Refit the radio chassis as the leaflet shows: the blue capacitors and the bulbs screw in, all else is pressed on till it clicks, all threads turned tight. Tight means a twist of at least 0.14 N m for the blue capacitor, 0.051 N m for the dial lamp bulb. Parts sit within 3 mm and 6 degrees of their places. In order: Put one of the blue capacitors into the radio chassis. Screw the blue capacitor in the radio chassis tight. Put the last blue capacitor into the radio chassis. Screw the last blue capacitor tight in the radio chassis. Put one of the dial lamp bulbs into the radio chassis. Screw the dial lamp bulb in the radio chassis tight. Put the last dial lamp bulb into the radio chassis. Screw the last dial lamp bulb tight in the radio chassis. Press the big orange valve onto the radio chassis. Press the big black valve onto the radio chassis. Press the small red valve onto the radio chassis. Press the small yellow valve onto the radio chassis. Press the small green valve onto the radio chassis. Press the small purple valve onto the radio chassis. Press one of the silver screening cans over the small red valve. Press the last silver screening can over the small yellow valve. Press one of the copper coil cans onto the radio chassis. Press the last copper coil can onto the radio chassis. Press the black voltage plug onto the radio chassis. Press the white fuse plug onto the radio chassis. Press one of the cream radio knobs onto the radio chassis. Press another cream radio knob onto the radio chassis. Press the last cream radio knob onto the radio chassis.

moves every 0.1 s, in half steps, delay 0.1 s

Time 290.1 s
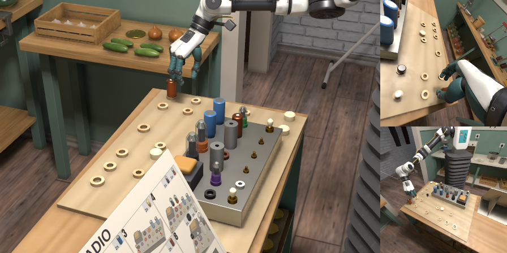C532 R498689630500600500422500438034t515522624i524571626m506571625r490540566l479540559e592628631

B472464532
B472465531
B473465531
B474467529
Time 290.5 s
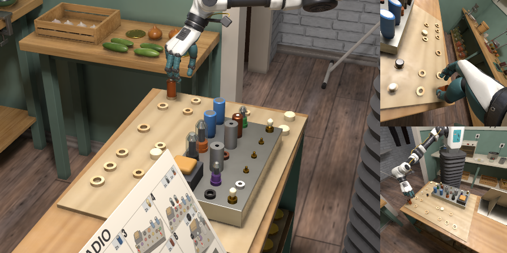C532 R495689634500600500428500431034t515522624i524571626m506571625r490540566l479540559e589628643

B474468529
B475470528
B477471526
B479473524
